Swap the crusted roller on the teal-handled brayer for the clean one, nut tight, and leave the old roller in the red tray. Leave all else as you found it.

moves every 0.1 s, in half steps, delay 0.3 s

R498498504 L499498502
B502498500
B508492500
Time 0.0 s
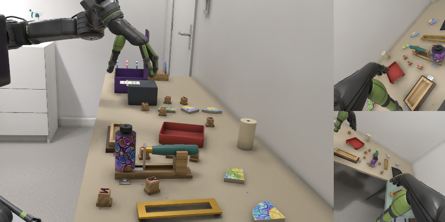C517 R408522387500600500599500483096t515488623i521606624m504606625r487607622l472604602e332520361 L477537464500600500402500518096t515512623i521394624m504394625r487393622l472396602e433514539

R500498500 L499498502 B517483500
B525474499
B532467499
B537462499
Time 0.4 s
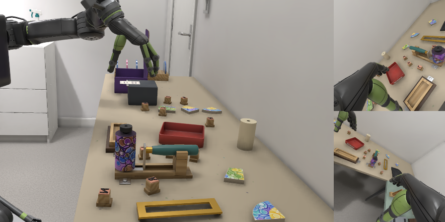C517 R410521384501600499599499483096t515488623i521606624m504606625r487607622l472604602e335520357 L479537461500600500402500518096t515512623i521394624m504394625r487393622l472396602e435514535

B541458500
B544455499
B546453499
B545453499
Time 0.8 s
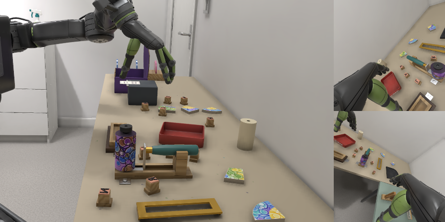C517 R423522364500600500599500483096t515488623i521606624m504606625r487607622l472604602e347520339 L492537441500600500402500518096t515512623i521394624m504394625r487393622l472396602e448514516

B543455500
B540459499
B536463499
B530469499
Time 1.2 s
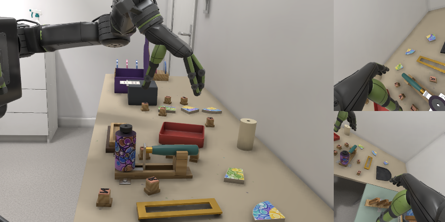C517 R439522340500600500599500483096t515488623i521606624m504606625r487607622l472604602e362520316 L508537417500600500402500518096t515512623i521394624m504394625r487393622l472396602e464514493

B523477500
B515485500
B507493500
hold
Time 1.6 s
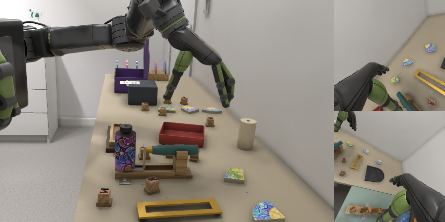C517 R450522324500600500598500483096t515488623i521606624m504606625r487607622l472604602e373520300 L519537401500600500402500519096t515512623i521394624m504394625r487393622l472396602e475514477

hold
hold
hold
hold
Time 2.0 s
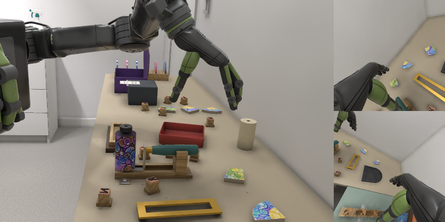C517 R450521324500600499599500483096t515488623i521606624m504606625r487607622l472604602e375520298 L520537400500600500402500519096t515512623i521394624m504394625r487393622l472396602e476514475

hold
hold
hold
hold
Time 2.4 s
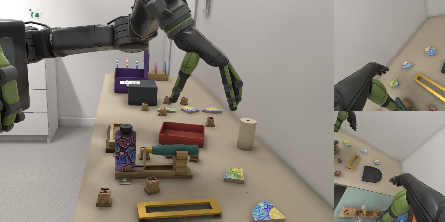C517 R451522323500600500598500483096t515488623i521606624m504606625r487607622l472604602e374520298 L520537399500600500402500519096t515512623i521394624m504394625r487393622l472396602e476514475

R499498502i501500500r500495501
Rm501500500r500472499l501485506
Ri502500500m502500500r501440477l505454502
Rr502442452l507437477
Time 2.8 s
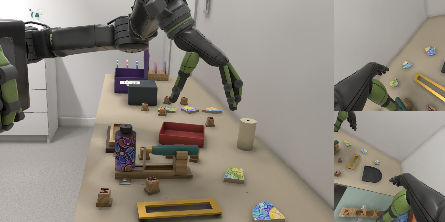C517 R451522323500600500598500483096t515488623i521606624m504606625r487606622l472604602e374520298 L520537399500600500402500519096t515512623i521394624m504394625r487393622l472396602e476514475

Rr505466448l506453454
Rr503492468l504481457
Rr500499492l500499479
Rr500500498l501500496 L499498502
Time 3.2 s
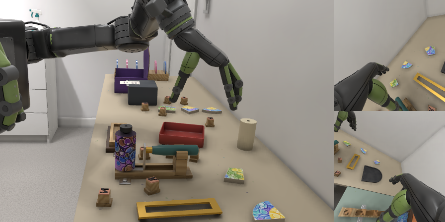C517 R451522323500600500598500483096t515488623i523606624m506606625r490540579l478539583e374520298 L520537399500600500402500519096t515512623i521394624m504394625r487393622l472396602e476514475

R500498509t500509501i501488501m500491500r499501498l501501498 L496496507
R505502523500502500500t500512501i501485501m500488500 L490494522
R514506546t500513501i500487500m500488500l500501498 L483490543
R523510574500504500500t500512500i500489500m500488500r500500499 L475484566
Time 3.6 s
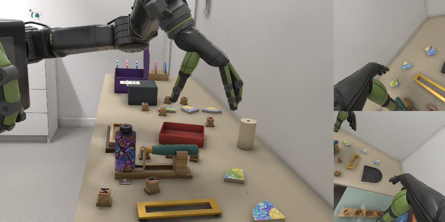C517 R451522323500600500598500483096t515490624i523602625m506604625r490540568l479538562e375520298 L520537399500600500402500519096t515512623i521394624m504394625r487393622l472396602e476514475

R530514591500506500500t500513500i500488500m500488500 L471480582
R532516600500506500500t500512500i500488500m501488500 L467478594
R533518602500506500500t500511500i500495500m501489500 L464478596
R533518602500506500500t500504500i500496500m500495500e581454523 L462478595e485494585
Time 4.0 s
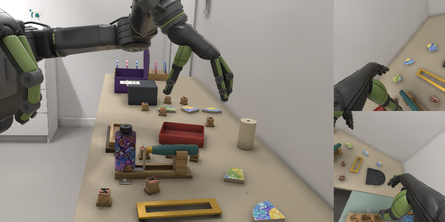C517 R456524337500600500598500480065t515507624i524584625m506588625r490540566l479539560e383515298 L515534412500600500402500519096t515512623i521394624m504394625r487393622l472396602e477515487

R533518602500506500500t500503500m500496500e585452532 L464476596e475478591
R532516604501506498500e591454543 L463476598e468478592
R532518604501506498500t501510499i499495500m500494499r500500498l500500498e595460552 L463476598e465490586
R533518602500506500500t500502500i500499500m500499500r500500499l501500500e595462561 L464476596e459492584
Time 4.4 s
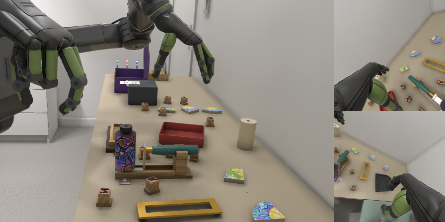C517 R463529359500600499597500475047t515515624i524577625m506578625r490540566l479539560e401506303 L508530432501600500402501519096t515512623i521394624m504394625r487393622l472396602e473514507

R534518601500506500500t500499500i500501500r500500501e592466570 L465478597e449486586
R534516601501506498500r500500501l500500501e588470577 L464476595e444494581
R534516601501506498500e580476582 L464476592e447502572
R532520597500506500500e575482589 L468478585
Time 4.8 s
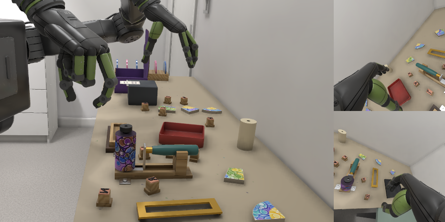C517 R470533381499600499596500471041t515519624i524575625m506575625r490540565l479539559e421497317 L500525453501600500402501519096t515512623i521394624m504394625r487393622l472396602e464511526

R529526589500506500500e564490583 L472482572
R524534572501506498500 L479486550
R514540549503506499500 L487492527
R506538519 L493494508
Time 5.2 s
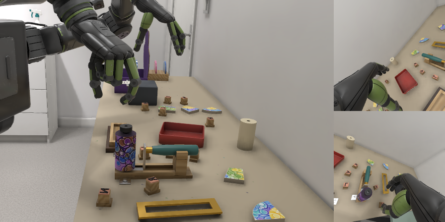C517 R478538403499600499594500467044t515517624i524576625m506576625r490540566l478539560e437493336 L493521472501600500402501519096t515512623i521394624m504394625r487393622l472396602e453512540

R499528502501502498500 L496496498
R497514496
hold
hold
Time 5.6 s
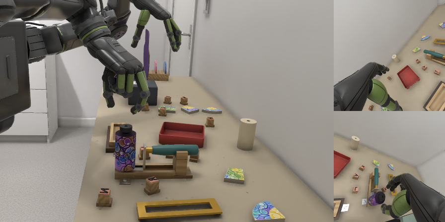C517 R480546409500600500593500464044t515517624i524576625m506576625r490540566l478539560e443496342 L492520476500600500402500519096t515512623i521394624m504394625r487393622l472396602e450513543

hold
R498498499
hold
R496496498 L496496495
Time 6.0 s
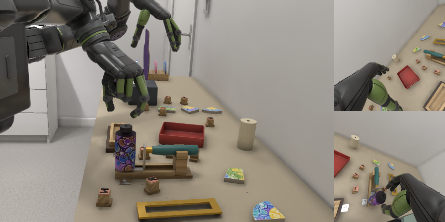C517 R480547409500600500593500464044t515517624i524576625m506576625r490540566l478539560e443496342 L492520476500600500402500519096t515512623i521394624m504394625r487393622l472396602e450513543

hold
L496496498
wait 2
R497498496500528500500e504486525
R498500499500556500500e503456554
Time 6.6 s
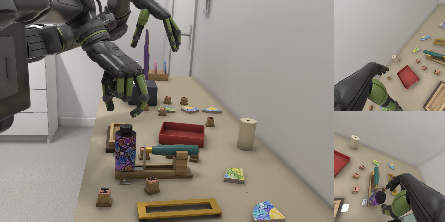C517 R480546409500600500593500464044t515517624i524576625m506576625r490540566l478539560e443496342 L492520475500600500402500519096t515512623i521394624m504394625r487393622l472396602e450513543

R499498502500576500500e497436576
R498496499500588500500e494436586
R499498497500592500500e491446588
R500500496498592499500e489458587
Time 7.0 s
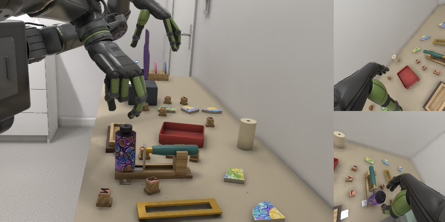C517 R480547409500600500575500434044t515517624i524576625m506576625r490540566l478539560e443488352 L492520476500600500402500519096t515512623i521394624m504394625r487393622l472396602e450513543

R499498497500592500500e497478576
R500496500501588498500e521518545
R499498497500574500500e534548516
R500504496500556500500
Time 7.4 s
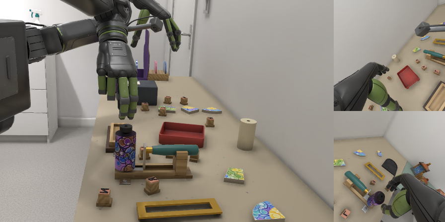C517 R480547409500600500515500401044t515517624i524576625m506576625r490540566l478539560e441479370 L492520476500600500402500519096t515512623i521394624m504394625r487393622l472396602e450513542

R502508496500532500500e518530505
R503514499e515524501
R503522499e514522499
R500524500e513522498
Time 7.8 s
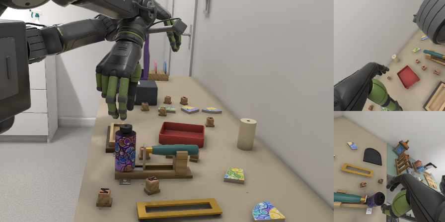C517 R481548409500600500472500404044t515517624i524576625m506576625r490540566l478539560e447487372 L492520475500600500402500519096t515512623i521394624m504394625r487393622l472396602e451513542

R496522498e511522497
R497518496e509518496
R498508499e505510498
hold
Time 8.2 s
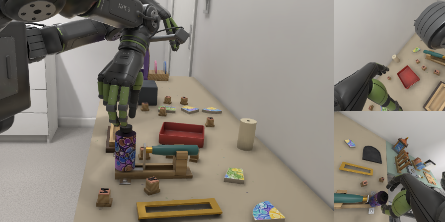C517 R481553409500600500472500404044t515517624i524576625m506576625r490540566l478539560e450492371 L492520476500600500402500519096t515512623i521394624m504394625r487393622l472396602e450513542

hold
hold
R499500497t500512500i500488500m500488500
R499504497500502500500t500513500
R499506497t500512500i500487500m500488500
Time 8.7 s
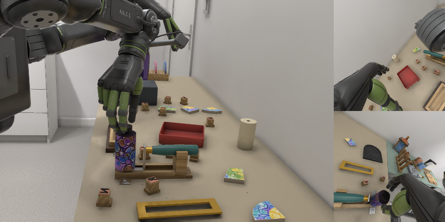C517 R481554409500600500472500404044t515517624i524576625m506576625r490540566l478539560e450493371 L492520476500600500402500519096t515512623i521394624m504394625r487393622l472396602e450513543

R499504497t500504500i500494500
R499504497t500499500i500499500m500499500
R499506497500502500500t502515495i499493497m499493496r500500498l500500499
R498506499t503529489i498487495m499487494r500500497l501500497
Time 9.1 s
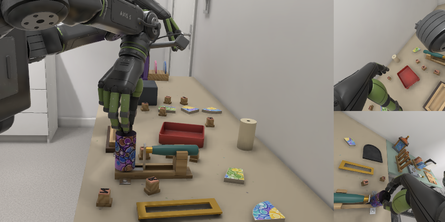C517 R482555409500600500471500404021t515528625i524564626m506564626r490540566l478539560e450494371 L492520476500600500402500519096t515512623i521394624m504394625r487393622l472396602e450513543

Rt504531487i497485494m499485493r500500497
R498502499501502498500t504530488i497485495m500485494r500500497l501501497
R496500498501500498500r500500497l501501497
R496500498500492500500t504528489r500500497
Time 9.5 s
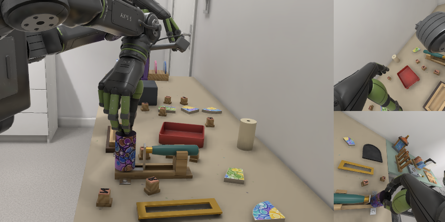C517 R482556409500600500470500404017t515531624i524563625m506563625r490540564l479539558e451494371 L492520476500600500402500519096t515512623i521394624m504394625r487393622l472396602e450513543

R498502499500482500500t504527489i498486495m500486494r500500497l500500498
R498500499500476500500t503524491i498488496m500488495r500501497l500500498e493486501
R498500499500474500500t502521493i498489497m500489496l500500498e486474504
R498502499500474500500t500520493m499490496r500501498l500501498
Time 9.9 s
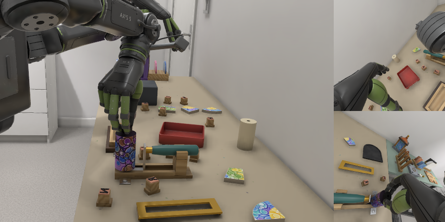C517 R482556409500600500474500403017t515531624i524562625m506563625r490540560l479540555e450494371 L492520476500600500402500519096t515512623i521394624m504394625r487393622l472396602e450513543

R498500499502472501500t499519494i498489497m499491497r500501498e488478500
R498500499502472501500t497517495i498489497m500492497l500501499e484472500
R498500499500472500500t496516495r499501499l500501499
R498502499500470500500m501493497r499501499
